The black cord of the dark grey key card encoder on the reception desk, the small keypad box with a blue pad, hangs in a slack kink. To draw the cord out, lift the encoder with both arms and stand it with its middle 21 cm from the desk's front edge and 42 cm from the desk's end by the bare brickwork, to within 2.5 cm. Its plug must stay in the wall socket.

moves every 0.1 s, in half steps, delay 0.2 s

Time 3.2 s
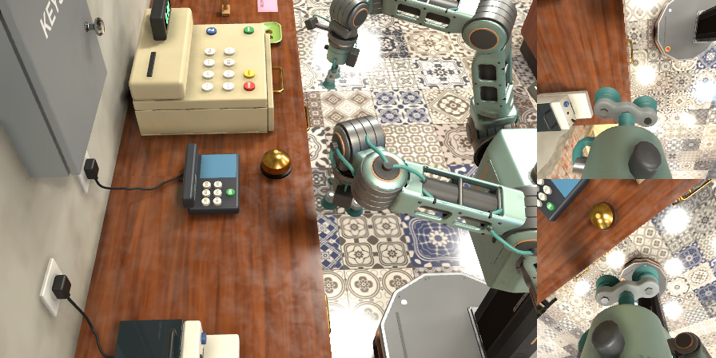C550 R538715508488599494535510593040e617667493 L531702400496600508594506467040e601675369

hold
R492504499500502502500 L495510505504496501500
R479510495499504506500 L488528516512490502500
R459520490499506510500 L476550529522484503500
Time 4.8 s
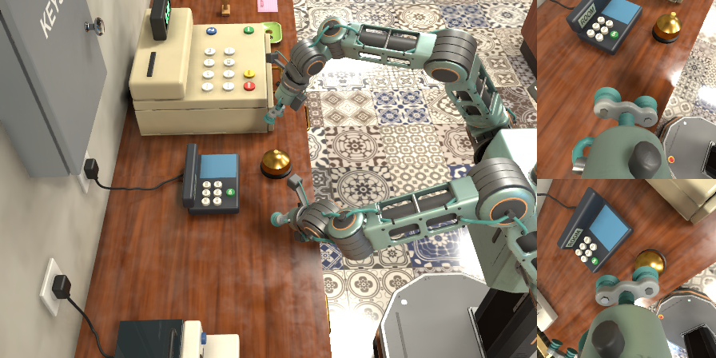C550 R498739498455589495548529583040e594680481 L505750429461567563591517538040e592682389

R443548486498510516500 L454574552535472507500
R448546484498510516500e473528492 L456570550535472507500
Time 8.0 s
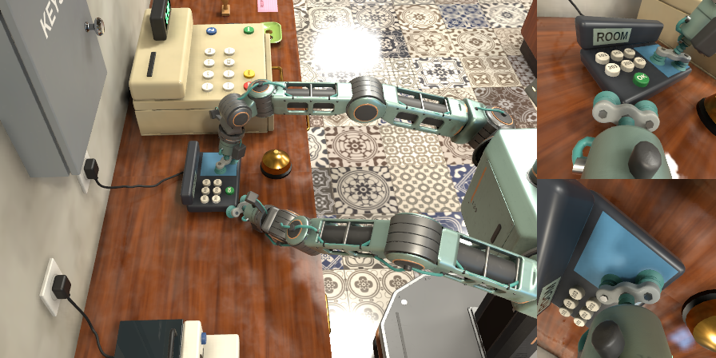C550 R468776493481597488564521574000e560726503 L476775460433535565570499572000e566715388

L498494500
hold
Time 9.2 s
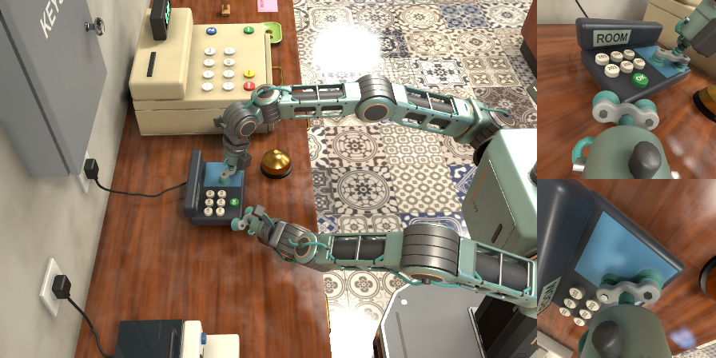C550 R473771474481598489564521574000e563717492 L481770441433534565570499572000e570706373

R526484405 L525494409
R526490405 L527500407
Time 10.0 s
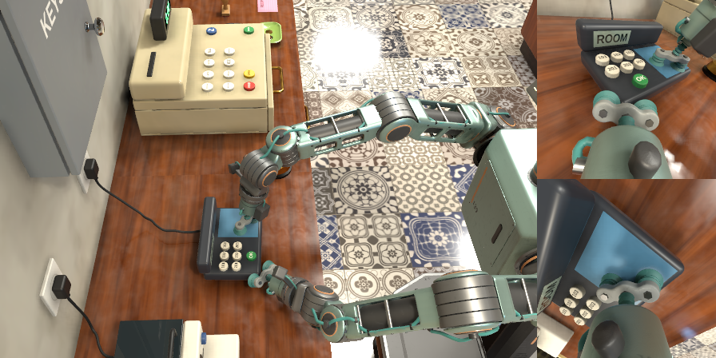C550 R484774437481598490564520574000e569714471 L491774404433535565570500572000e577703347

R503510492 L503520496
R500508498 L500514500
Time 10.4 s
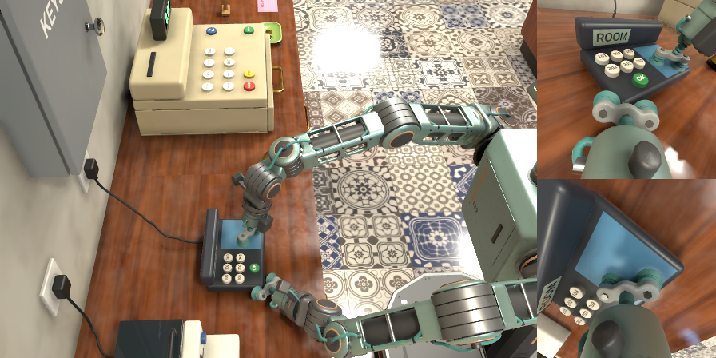C550 R484778435480597489564522574000e570715469 L492777402433535565570500572000e576705345

hold
hold
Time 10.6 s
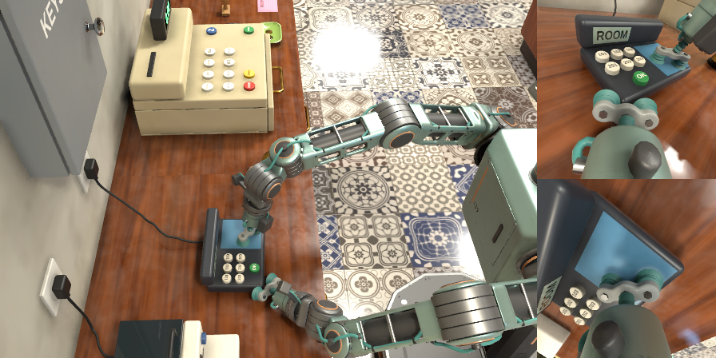C550 R485778434480597489563522574040e569716469 L493778402433535565570500572000e576705345

hold
hold
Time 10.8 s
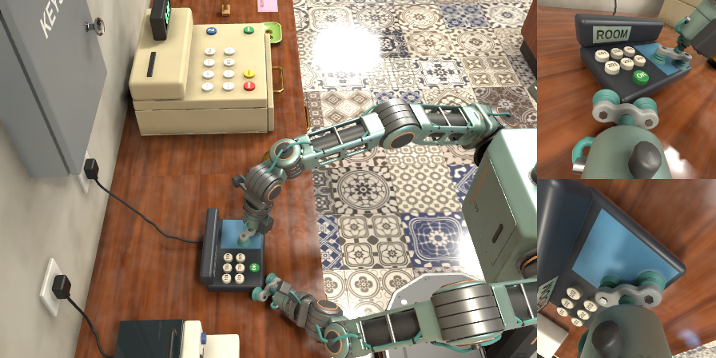C550 R485779434479597488563523575040e570715468 L492778402433535565570500572040e576705345

hold
hold
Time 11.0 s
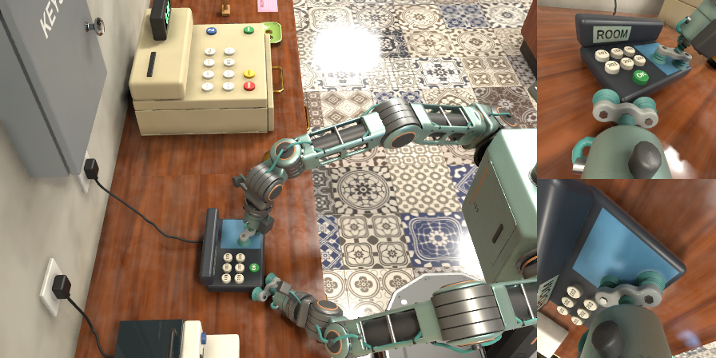C550 R485779434478597488562523575040e570715468 L492778402433535565570500572040e576705345

hold
R498502500e503490505
Re503486510
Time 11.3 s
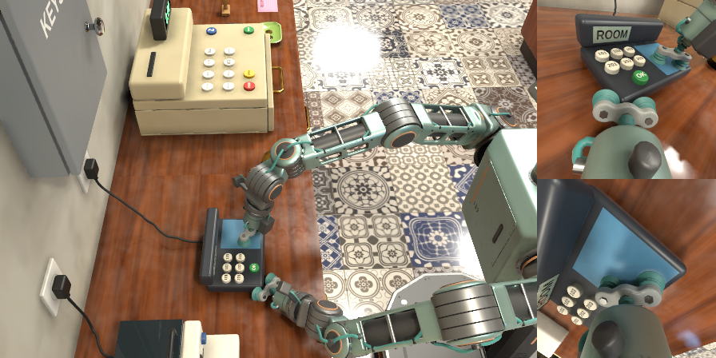C550 R485779434478597488562524575040e570715468 L492778402433535565570500572040e576705345

hold
Re501490510
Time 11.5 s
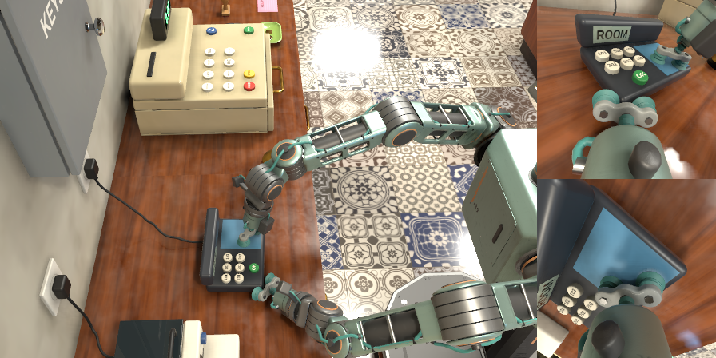C550 R485779434478597488562524575040e570714469 L492778402433534565570500572040e576705345

hold
hold
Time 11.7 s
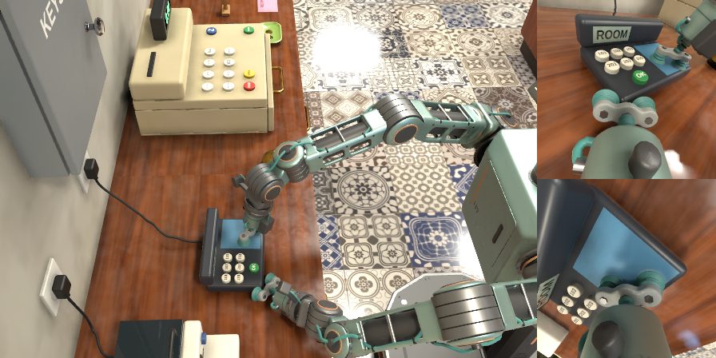C550 R484779434478597488562524575040e570713470 L492778402433535565570500572040e576706345

R500490500e499498510 L510500489
R500474500500500502500 L523498477
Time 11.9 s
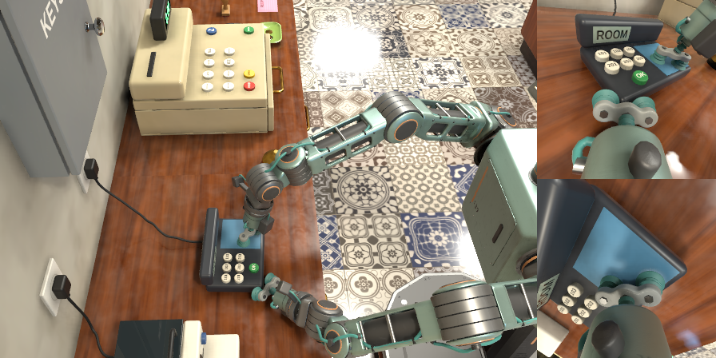C550 R484779434478597487562524575040e570712471 L492778402433534565570500572040e576705345

R504454503497500510500 L535492465497500495500
R510440503495498521500 L544484458491500493500
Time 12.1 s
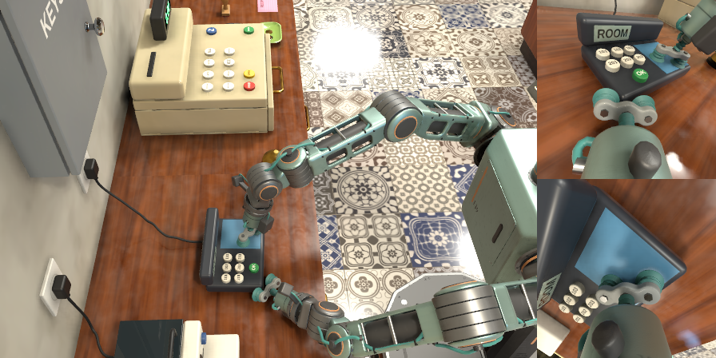C550 R484777434478597487562524575040e570712472 L494778400433535565570500572040e577705345

R519430509494498527500 L551470453489500490500
R529428512492500527500 L553456451490500488500
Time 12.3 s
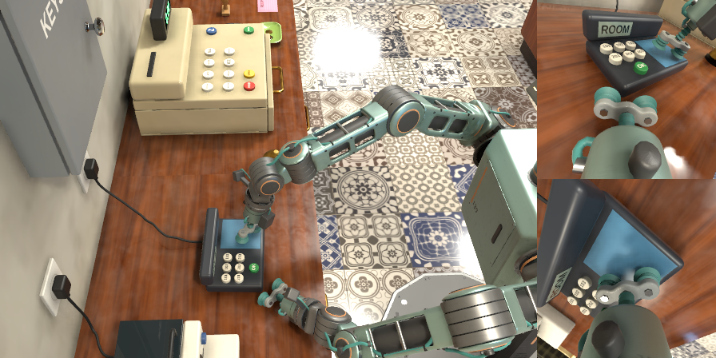C550 R485770434471594485559530575040e573705474 L499776394434538564570500572040e582700341

R536430515492500529500 L549448450488500486500
R540438516492500527500 L545448456488500488500
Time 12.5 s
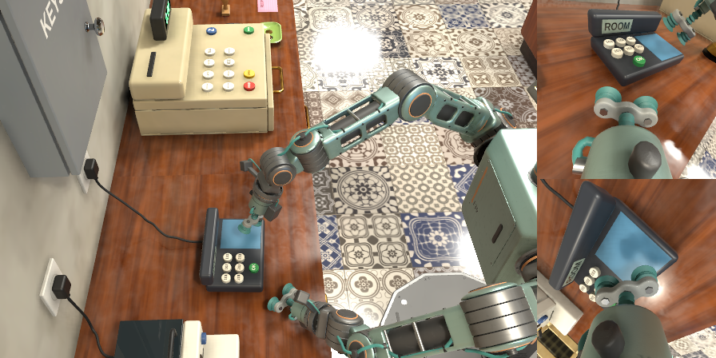C550 R488762436461590482556538574040e579695478 L505772389435543563569500572040e589694338

R536452515495500521500 L535454467489500490500e556452506
R527466512496498516500 L525466477493500493500e541466508
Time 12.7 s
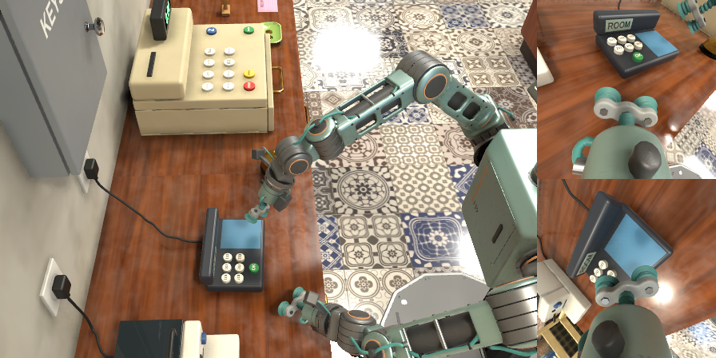C550 R492755437451585480551546572040e586687481 L510766384437549560569500572040e597688338

R513484506497498508500 L512484488497500495500e521484505
hold
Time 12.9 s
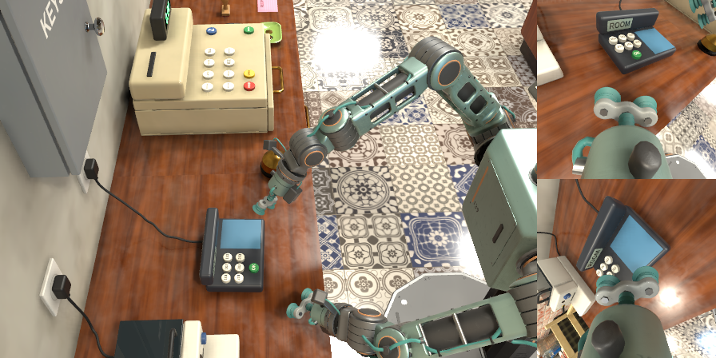C550 R495752438447582479548550572040e589684483 L513762382438552559569500572040e600685338

hold
hold
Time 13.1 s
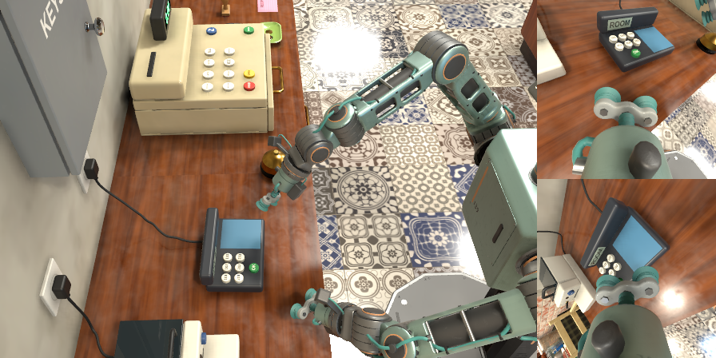C550 R496751439445581477547552572040e592682484 L514762381439553559569500572040e603683339

L500498500
hold
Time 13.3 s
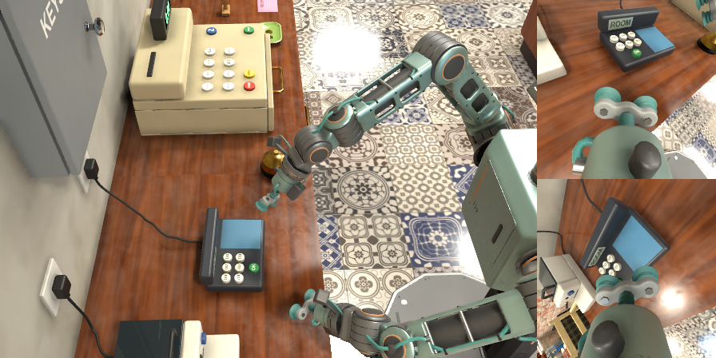C550 R496751439446581477547552572040e592682484 L514762381439553559569500572040e603683339

hold
hold
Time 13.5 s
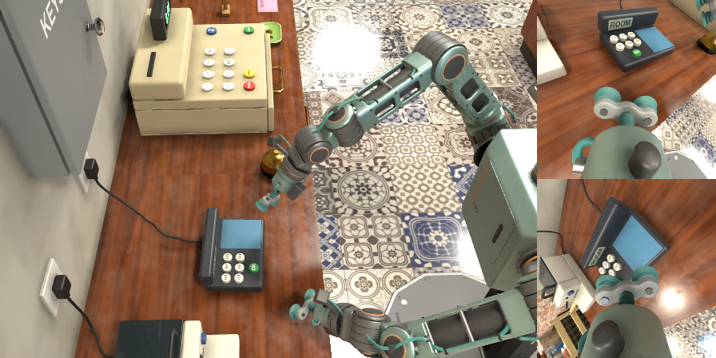C550 R496751439446581477547552572040e592682484 L514761381439553559569500572040e603683339

hold
hold
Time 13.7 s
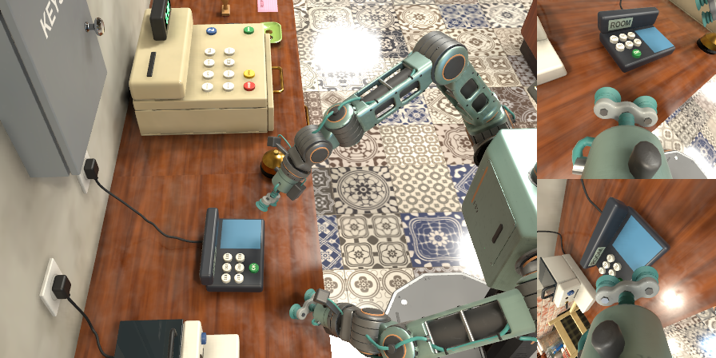C550 R496751439446581477547551572040e592682484 L514761381439553559569500572040e603683339

hold
hold
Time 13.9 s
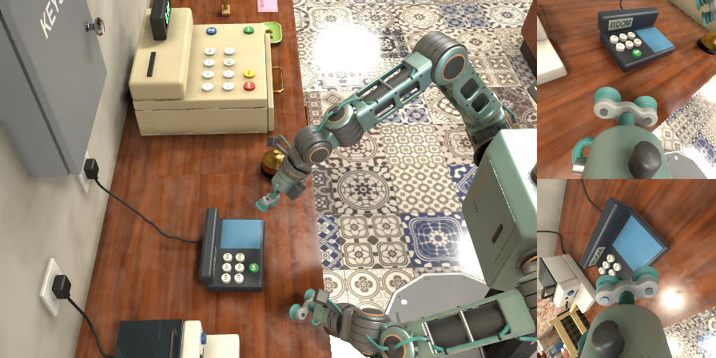C550 R496751439446581477547551572040e592682484 L514761381439553559569500572040e603683339

hold
hold
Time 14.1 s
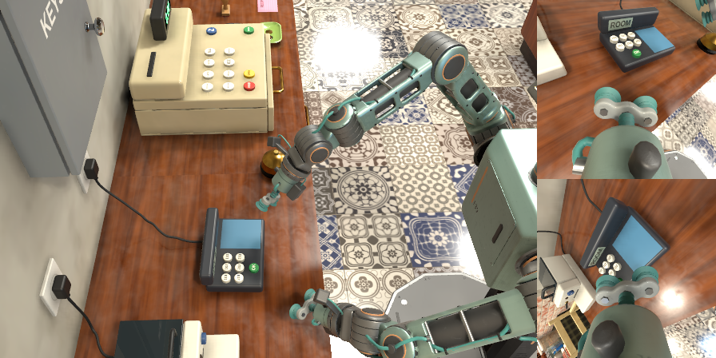C550 R496751439446581477547551572040e592682484 L514761381439553559569500572040e603683339

hold
hold
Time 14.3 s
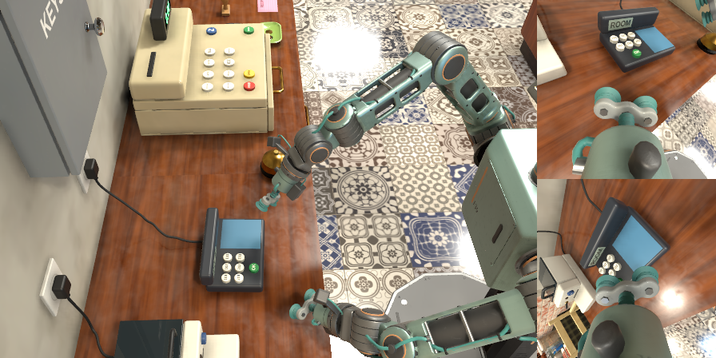C550 R496751439446581477547551572040e592682484 L514761381439553559569500572040e603683339

done
